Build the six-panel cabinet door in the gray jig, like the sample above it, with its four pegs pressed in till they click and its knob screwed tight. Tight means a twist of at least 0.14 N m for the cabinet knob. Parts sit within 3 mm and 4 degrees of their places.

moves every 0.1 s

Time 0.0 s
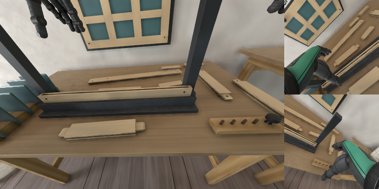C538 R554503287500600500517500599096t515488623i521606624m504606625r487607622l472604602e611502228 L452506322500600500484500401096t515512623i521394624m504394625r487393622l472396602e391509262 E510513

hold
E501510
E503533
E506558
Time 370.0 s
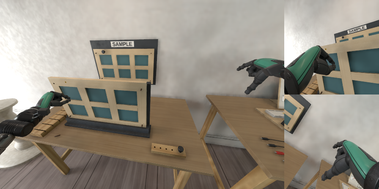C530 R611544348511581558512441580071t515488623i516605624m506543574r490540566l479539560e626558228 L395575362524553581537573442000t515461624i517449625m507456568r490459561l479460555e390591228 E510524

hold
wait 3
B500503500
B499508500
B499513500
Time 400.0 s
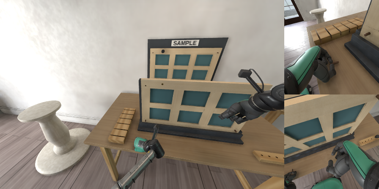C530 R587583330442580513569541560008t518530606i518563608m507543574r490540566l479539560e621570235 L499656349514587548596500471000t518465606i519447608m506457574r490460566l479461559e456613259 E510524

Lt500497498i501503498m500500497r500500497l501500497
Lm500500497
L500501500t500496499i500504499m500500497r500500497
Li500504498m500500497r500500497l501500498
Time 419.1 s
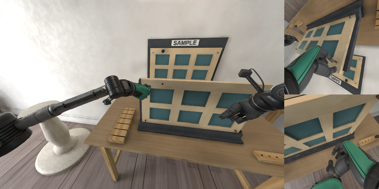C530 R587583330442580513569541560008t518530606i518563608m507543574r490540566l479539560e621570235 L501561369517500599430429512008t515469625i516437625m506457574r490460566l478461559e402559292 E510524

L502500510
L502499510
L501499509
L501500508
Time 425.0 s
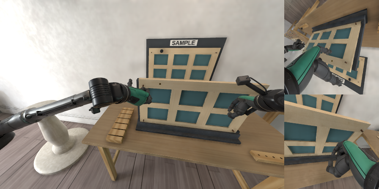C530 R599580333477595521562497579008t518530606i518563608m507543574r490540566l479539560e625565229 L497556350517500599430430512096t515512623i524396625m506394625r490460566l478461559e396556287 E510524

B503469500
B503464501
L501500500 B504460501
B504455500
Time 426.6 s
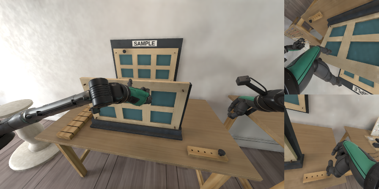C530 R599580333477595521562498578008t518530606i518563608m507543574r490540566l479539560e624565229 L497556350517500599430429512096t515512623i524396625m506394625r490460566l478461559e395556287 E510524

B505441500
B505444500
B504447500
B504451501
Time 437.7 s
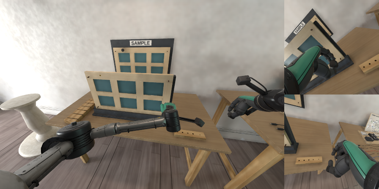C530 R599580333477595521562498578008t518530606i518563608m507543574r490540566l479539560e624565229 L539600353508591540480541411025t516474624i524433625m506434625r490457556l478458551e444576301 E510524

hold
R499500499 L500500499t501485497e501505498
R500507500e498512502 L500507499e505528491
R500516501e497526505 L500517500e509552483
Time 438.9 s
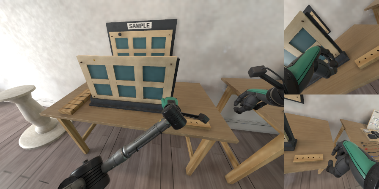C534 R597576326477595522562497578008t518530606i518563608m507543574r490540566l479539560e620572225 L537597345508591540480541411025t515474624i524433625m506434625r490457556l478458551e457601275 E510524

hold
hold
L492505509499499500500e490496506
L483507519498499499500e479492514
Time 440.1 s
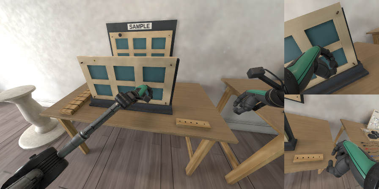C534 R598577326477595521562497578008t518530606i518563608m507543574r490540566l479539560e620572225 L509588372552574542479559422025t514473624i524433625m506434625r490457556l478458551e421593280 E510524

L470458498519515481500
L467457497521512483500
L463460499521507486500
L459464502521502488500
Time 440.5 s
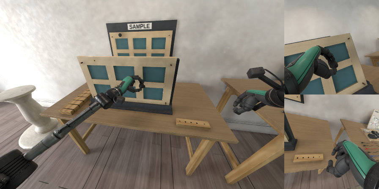C534 R598577326477595521562497578008t518530606i518563608m507543574r490540566l479539560e620572225 L495569373572546552486583447025t514474624i524433625m506434625r490457556l478458551e403585274 E510524

L456469505520498491500
L455473507518494494500
L454476510516491496500
L453480513515489497500t503484496
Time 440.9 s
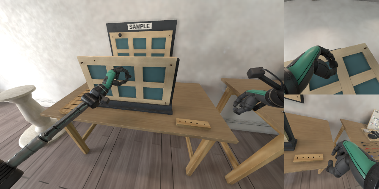C534 R598577326477595521562497578008t518530606i518563608m507543574r490540566l479539560e620572225 L477558376570526566496594467025t514474624i524433625m506434625r490457556l478458551e397584268 E510524

L452483514514488498500
L451484514512486499500
L451485514510485500500
L450487514509484501500
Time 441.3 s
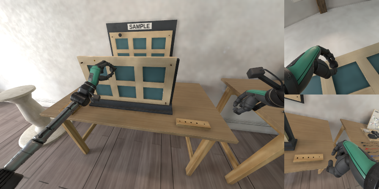C534 R598577326477595521562497578008t518530606i518563608m507543574r490540566l479539560e620572225 L455550383556512582502599484025t516474624i524433625m506434625r490457556l478458551e398587265 E510524

L450488514508483501500
L450489513507483502500
L449490512506483502500
L451490510505483502500
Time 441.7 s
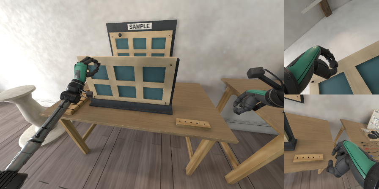C534 R598577326477595521562497578008t518530606i518563608m507543574r490540566l479539560e620572225 L429544390531503595502600497025t516474624i524433625m506434625r490457556l478458551e400590265 E510524

L460492507504486502500
L471494506503490502500
L486496509501494501500
L497498512
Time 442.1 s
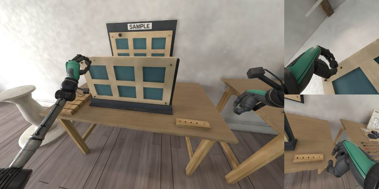C534 R598577326477595521562497578008t518530606i518563608m507543574r490540566l479539560e620572225 L419542394518500598499600500025t516474624i524433625m506434625r490457556l478458551e402591267 E510524

L503500513
L503500512
L502499507
L500499503
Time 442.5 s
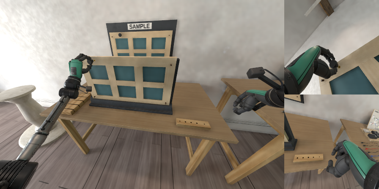C534 R598577326477595521562497578008t518530606i518563608m507543574r490540566l479539560e620572225 L419542398518500598499600500025t516474624i524433625m506434625r490457556l478458551e404589271 E510524

hold
hold
hold
L500501500501501500500
L501502502501503499500
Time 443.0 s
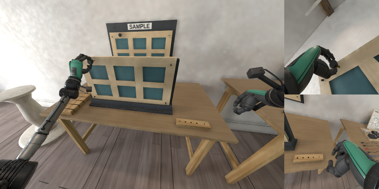C534 R597577326477595521562497578008t518530606i518563608m507543574r490540566l479539560e620572225 L419543398519500598500600500025t516474624i524433625m506434625r490457556l478458551e404589272 E510524

L501502504501503499500
L500501505
L500501505500501500500t500484496i499509498m499506499
L501499505
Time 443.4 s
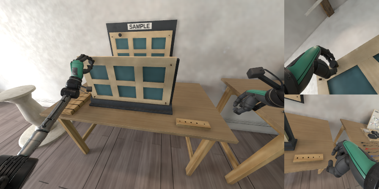C534 R598577326477595521562497578008t518530606i518563608m507543574r490540566l479539560e620572225 L420543401522499598500600501025t515473624i524433625m506434625r490457556l478458551e403586273 E510524

L501499505
L501500505
L501500504
L501500502
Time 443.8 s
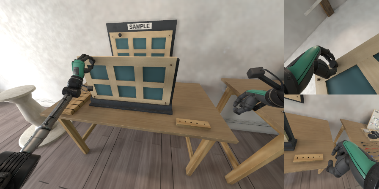C534 R597577326477595521562497578008t518530606i518563608m507543574r490540566l479539560e620572225 L420543403522499598500600501025t514474624i524434625m505434625r490457556l478458551e404585276 E510524

hold
hold
hold
L500499501501500507500
L500499502503500517500t503476492i498513496m500510496r500500501
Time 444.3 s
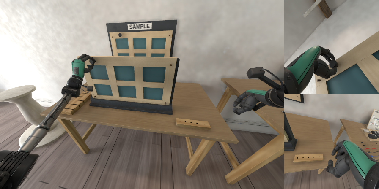C534 R598577326477595521562497578008t518530606i518563608m507543574r490540566l479539560e620572225 L420543403522499598493600502024t515474624i524434625m505435625r490457556l478458551e403584276 E510524

L501499502506500531500t504469488i497516494m500513494
L501499501508500544500i497516494m500513494
L501499501509500550500t504467487i497518494m500514494r500500499
L501499501509500552500
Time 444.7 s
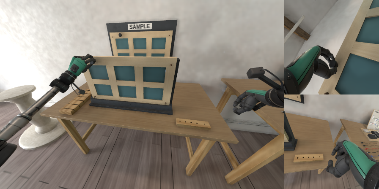C534 R598577326477595521562497578008t518530606i518563608m507543574r490540566l479539560e621572225 L421543403521501598434574514023t516473624i524434625m505435624r490457556l478458551e394569277 E510524

L501499501509500552500
L501500501508500552500
L501500501508500552500
L501500501508500552500
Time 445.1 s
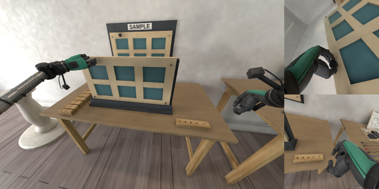C534 R598577326477595521562497578008t518530606i518563608m507543574r490540566l479539560e620572225 L421543403519503598402505519023t516473624i524434625m505436624r490457556l478458551e390555279 E510524

L501501501508500552500
L501501501509500551500t502467487
L501501501509500551500
L500501501508500551500
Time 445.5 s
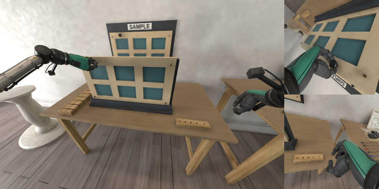C534 R598577326477595521562497578008t518530606i518563608m507543574r490540566l479539560e620572225 L421543403517503599427433514023t516473624i524434625m505436624r490457556l478458551e389545280 E510524

L500501501508500551500
L500501501508499551500
L500501502509499552500
L500501502509500551500
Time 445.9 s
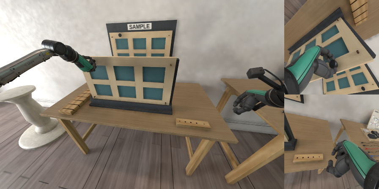C534 R597577326477595521562497578008t518530606i518563608m507543574r490540566l479539560e620572225 L421543403515501599496400502023t515473624i524434625m505435624r490457556l478458551e390540280 E510524

L499501501509500551500
L499501502509499551500
L499501502509499551500
L500501501508499547500
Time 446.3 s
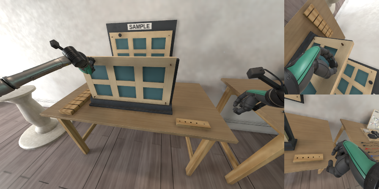C534 R597577326477595521562497578008t518530606i518563608m507543574r490540566l479539560e620572225 L421543403515498599566426489023t515473624i524434625m505435624r490457556l478458551e391540282 E510524

L500501501505499529500
L500500501502500510500t502468488m501514495
hold
L500500501500500500500
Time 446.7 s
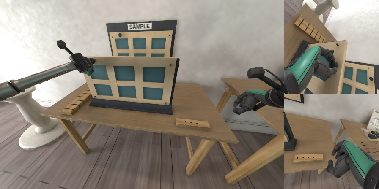C534 R597577326477595521562497578008t518530606i518563608m507543574r490540566l479539560e620572225 L421543403516498599578439486023t514473624i524434625m506435625r490457556l478458551e391540282 E510524

hold
Lt502475492i498514496m500511496
L499500502500499497500t500491498i499505499m500504499
L499501502499499494500t500501500i500499500m500499500e501496501
L500501502498500491500t500501500i500498500
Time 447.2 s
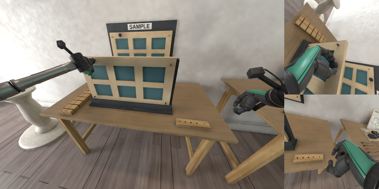C534 R597577326477595521562497578008t518530606i518563608m507543574r490540566l479539560e620572225 L421543403515498599576436487026t514475624i524434625m506434625r490457556l478458551e392540282 E510524

L500501502497500485500t501501500i500498500m500498500
L499500501495500470500t501501500i500498500m500498500
L499500500492500456500t501505500i500495500m500494500r500501501l500501501
L499500500491500449500t501507499i500493500m500492500r500501502l500501504
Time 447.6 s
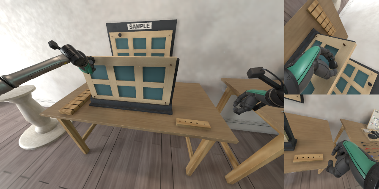C534 R597577326477595521562497578008t518530606i518563608m507543574r490540566l479539560e620572225 L420543403513499599543410493032t514478625i524430625m506431625r490457556l478459551e391539281 E510524

L500500500491501448500r500502506l500501503
L500499499491501448500t501502500r500501504l501501506
L500499499491501448500r500503504
L500498500491501448500t500499501r500502503l501501504
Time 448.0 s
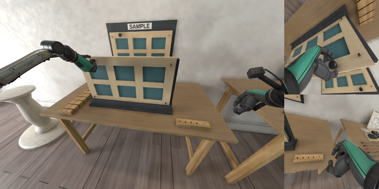C534 R598577326477595521562497578008t518530606i518563608m507543574r490540566l479539560e620572225 L421544403514503599468406507043t515483624i524425625m506425625r490460561l479460557e390541280 E510524

L500498500491501448500r500501503l500500502e499509499
L500499500492501448500t500499500l500500501
L499499500492501447500r500500502
L499499500492501447500r500499502
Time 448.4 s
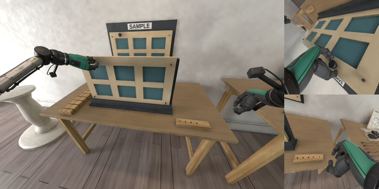C534 R597577326477595521562497578008t518530606i518563608m507543574r490540566l479539560e620572225 L421543403516504599416448516042t515482625i524425625m506425625r490461564l479461559e390547280 E510524

L499499500492500448500
L499500500491500448500
L499500500492501448500
L499500500492500448500
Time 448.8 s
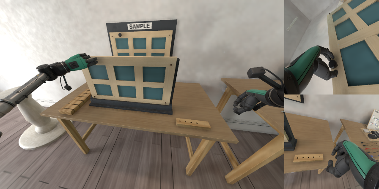C534 R598577326477595521562497578008t518530606i518563608m507543574r490540566l479539560e620572225 L421543403521504598408534518042t515482624i524425625m506425625r490460566l479461559e391558279 E510524

L500500500492500448500
L500500500492500448500
L499501500491500448500
L499501500491500448500
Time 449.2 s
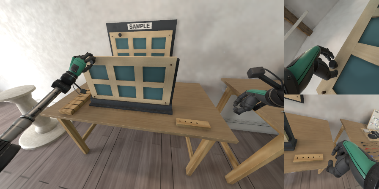C534 R598577326477595521562497578008t518530606i518563608m507543574r490540566l479539560e620572225 L421543403522501597459591509042t515482624i524425625m506425625r490460566l479461559e396574277 E510524

L499501499492499450500t500497500i500503500m500503500
L499502499494499463500t500495500i500505500m500505500
L499502499496499479500i500505500m500505500
L499500499499499490500t500496500i500505500m500505500
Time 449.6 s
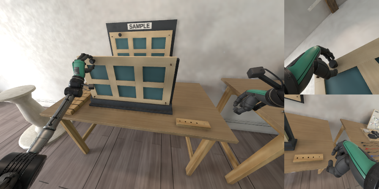C534 R597577326477595521562497578008t518530606i518563608m507543574r490540566l479539560e620572225 L420543403522499598511599499034t515478624i524429625m506429625r490460566l479461559e408588276 E510524

L499500500t500496500i500505500m500505500
Lt500496500i500505500m500505500
L500500500t500496500i499500500m500505500
L500500500500500501500t500499500i499502500m500501500
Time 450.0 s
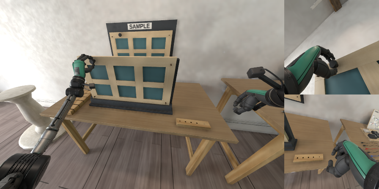C534 R597577326477595521562497578008t518530606i518563608m507543574r490540566l479539560e620572225 L420543403521498598515599499027t515475625i524432626m506434626r490460566l479461559e410589276 E510524

L501500499501501507500t501487497i499508498m500505498r500500499l500500499
L501499499502501516500t502477493i498513496m500510495r500500497l500500497
L502499499505500532500t502476492i498513496m500511495l501500497
L502499499508500546500t502476492i498514496m500512495r500500497
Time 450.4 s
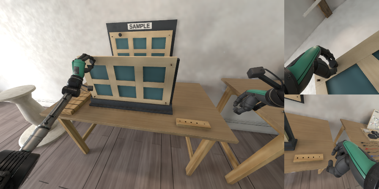C534 R598577326477595521562497578008t518530606i518563608m507543574r490540566l479539560e621572225 L421543403522499598488599503024t515473624i524433625m506434625r491460564l479461557e402582276 E510524

L501499499509501552500t502475491r500500497l501499498
L501499499509501553500t503473491i498515496m499513495l500500498
L501500499509500553500t503470489i498516495m499515494r500500497l500500498
L501500499509500552500t504467486i498518494m499516493r499500497l500500498
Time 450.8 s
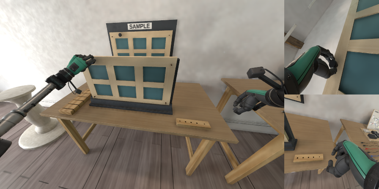C534 R598577326477595521562497578008t518530606i518563608m507543574r490540566l479539560e621572225 L421543403521502598421560516023t515473624i524434625m505435625r491460560l479460555e392563278 E510524

L501501500509501552500l500499498
L501501500509501553500r500499498l500499498
L501501500508500553500r500499498l500499498
L501501500508500553500
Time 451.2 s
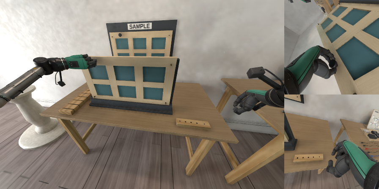C534 R598577326477595521562497578008t518530606i518563608m507543574r490540566l479539560e620572225 L421543403519504598403483520022t514473624i525435625m505435625r490459558l478459552e390550280 E510524

L501501500509500552500
L501502500509500552500t505467487m501515494r500499499l500499499
L500502501509500553500
L500502501509499553500
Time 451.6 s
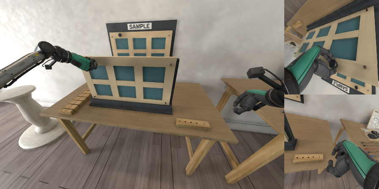C534 R597577326477595521562497578008t518530606i518563608m507543574r490540566l479539560e620572225 L421543403517503599446417512023t514473624i525435625m506435625r490458556l478458551e389542280 E510524

L500502501509499552500t506467487i496517494r499498499
L499502501509500552500
L499502501509500553500e503492503
L499501500509499553500
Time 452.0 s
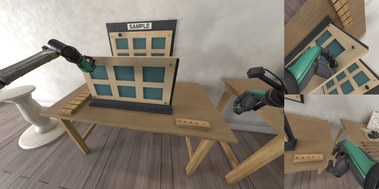C534 R597577326477595521562497578008t518530606i518563608m507543574r490540566l479539560e620572225 L421543403515500599522403497023t516473624i524435625m506436625r490457555l478458550e390539280 E510524

L499501500509499552500
L500501500509500549500
L500500500506500530500
L500499500502499510500
